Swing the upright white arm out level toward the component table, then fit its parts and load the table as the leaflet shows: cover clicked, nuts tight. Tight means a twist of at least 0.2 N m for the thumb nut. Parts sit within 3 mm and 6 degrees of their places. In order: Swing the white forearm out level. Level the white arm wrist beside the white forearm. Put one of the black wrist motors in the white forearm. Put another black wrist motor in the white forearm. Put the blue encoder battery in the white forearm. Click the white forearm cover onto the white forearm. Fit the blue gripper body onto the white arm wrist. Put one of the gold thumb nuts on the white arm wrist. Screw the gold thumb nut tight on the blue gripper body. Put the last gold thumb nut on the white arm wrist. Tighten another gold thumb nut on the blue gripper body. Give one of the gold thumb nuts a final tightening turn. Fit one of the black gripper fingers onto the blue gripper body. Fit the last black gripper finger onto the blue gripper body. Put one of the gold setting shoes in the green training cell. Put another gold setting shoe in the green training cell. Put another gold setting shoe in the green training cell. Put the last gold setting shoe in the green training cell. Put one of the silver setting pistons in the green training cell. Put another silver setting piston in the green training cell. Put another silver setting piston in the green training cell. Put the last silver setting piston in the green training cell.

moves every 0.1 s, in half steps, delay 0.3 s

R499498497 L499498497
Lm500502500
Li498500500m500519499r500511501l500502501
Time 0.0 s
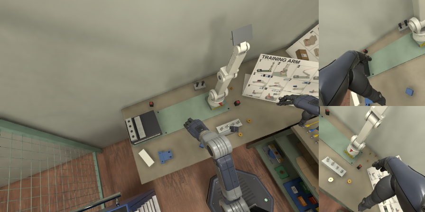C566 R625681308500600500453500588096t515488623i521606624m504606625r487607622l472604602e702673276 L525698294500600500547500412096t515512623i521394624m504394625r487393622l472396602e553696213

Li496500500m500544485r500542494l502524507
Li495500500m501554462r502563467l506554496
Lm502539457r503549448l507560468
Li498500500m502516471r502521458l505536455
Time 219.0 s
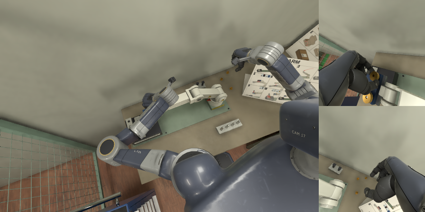C566 R577677374500600501482499598019t514523624i515571626m507543574r491540566l478539559e640676329 L468698335500600500591500458010t515471624i516437625m507457571r490460563l479461557e441645264

L502498496501598498500e488456409
L502498496503590499500i503519494m500500497r500499498l500499498
L503500497503582499500e496434459
L503500499500574500500
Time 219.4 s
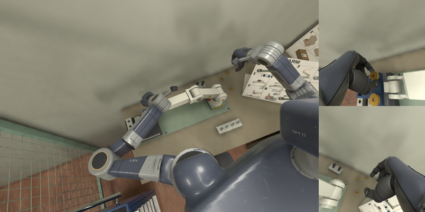C566 R577677374500600501482499598019t514523624i515571626m507543574r491540566l478539559e640676329 L468698335500600499552499414009t515471624i515437625m507456567r491460559l479460554e437637245

L500498500500564500500m500499498r499499498l500499499
L498498499501558498500
L498498499501558498500
L500498500502564501500e503586497
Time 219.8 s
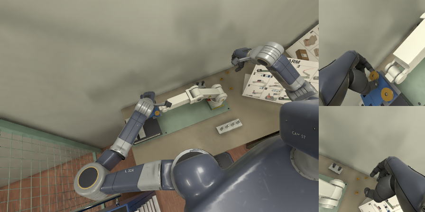C566 R577677374500600501482499598019t514523624i515571626m507543574r491540566l478539559e640676329 L468698335499600499495499400009t515471624i515437625m507456564r491459557l479459552e436624240

L501498498502574501500e508614506
L500500496500580500500
L501500498498590499500
L501498498498598499500
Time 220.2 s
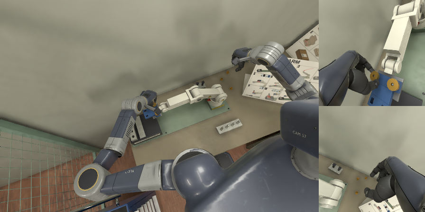C566 R578677374500600501482499598019t514523624i515571626m507543574r491540566l478539559e640676329 L468698335499600500451500413010t516471624i515437625m507456563r490458556l478458551e437638239

L501498498500602500500e509502598
L501500498499602502500
L500500496499602502500e518470607
L500498496499588502500t500488497i502513496r500499500
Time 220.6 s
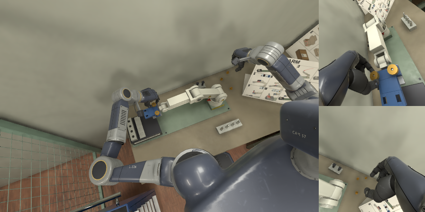C566 R577677374500600501482499598019t514523624i515571626m507543574r491540566l478539559e640676329 L468698335500600500411500455010t516470624i515436625m507456563r490458556l478458551e438643250

L499498497499548502500t500497499i500503499r500499500
L499498497499508502500t501501500i500499500r500501500
L499498497499484502500t500502500i500498500r500501500
L500498496500464500500t500503500i500497500e490500474
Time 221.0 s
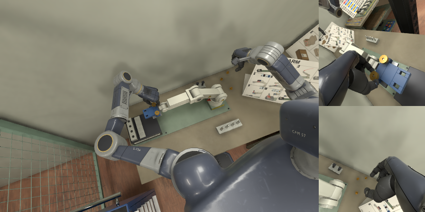C566 R577678374500600501482499598019t514523624i515571626m507543574r491540566l478539559e640676329 L468698335501600500403500525010t515471624i515436626m507456563r490458556l478458551e441639270

L502500496500430500500t500504500i500497500
L501500498500402500500t500502500e480512408
L501498498502392501500t500501500m500501504r500501502l500501502
L502498496502394501500t500501500m500501507r500501506l500501503e490496404
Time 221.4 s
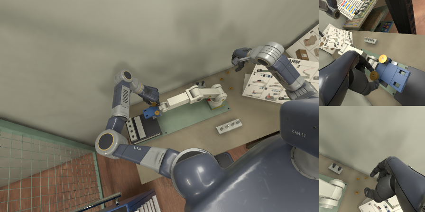C566 R577677374500600501482499598019t514523624i515571626m507543574r491540566l478539559e640676329 L468698335500600500402500517014t516473624i515433626m507456563r490459556l478458551e441639268

L503498497503402499500m500501507l501503504
L503498499501410498500m500500503l501501505e495456443
L503498499500420500500m500500502r500500502
L503498499502432501500m500500502r500500502l500500503e497434488
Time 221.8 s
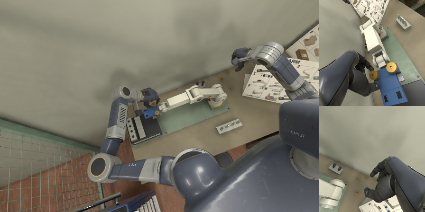C566 R577677374500600501482499598019t514523624i515571626m507543574r491540566l478539559e640676329 L468698335499600499422499437017t516475624i515430626m507457568r490460560l478460554e437639243

L503500499502438501500r500500502e497452497
Re500500500 L503498497500440500500m499500502r500500502e500488500
L503498497501438498500m499500502r500500502l500500501
L501498498501434498500
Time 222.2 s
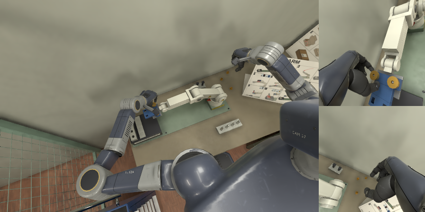C566 R577678374500600501482499598019t514523624i515571626m507543574r491540566l478539559e640676329 L468698335499600500468499405017t516476624i515430626m507457571r490460564l479461558e436626239

L500498500500434500500m500499502
L502498501499424502500m500499501
L502500501499408502500
L500498500501396503500e514552598
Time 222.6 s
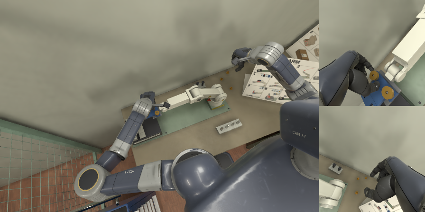C566 R577677374500600501482499598019t514523624i515571626m507543574r491540566l478539559e640676329 L468698334501600499508499400017t516476624i515430626m506457573r490460566l478461560e436629239

L500498500499392502500
L503498499499414502500e524534594
L503500497499458502500
hold
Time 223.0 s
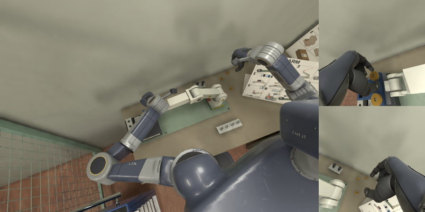C566 R577677374500600501482499598019t514523624i515571626m507543574r491540566l478539559e640676329 L468698335500600500575500433018t516476624i515430626m506457574r490460566l478461560e439643258

hold
hold
L501500498
hold
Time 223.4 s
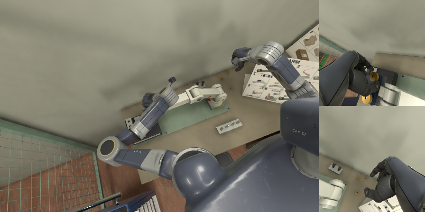C566 R578677374500600501482499598019t514523624i515571626m507543574r491540566l478539559e640676329 L468698335500600500590500457018t516476624i515430626m506457574r490460566l478461560e441645264

hold
L502500496500498500500t499497501i500506500
Li500507500
L501500498t500496500i501507499
